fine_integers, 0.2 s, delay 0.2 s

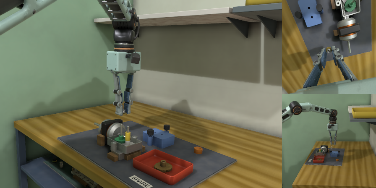R 602 293 88, 0 0 -100, -100 2 0, 20. Base. Camera 95 -313 288, 68 71 -19, 72 -69 3
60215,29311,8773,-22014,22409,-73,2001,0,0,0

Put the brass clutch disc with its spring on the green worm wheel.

56906,25544,12911,-22041,22430,-60,1605,-2,-1,0
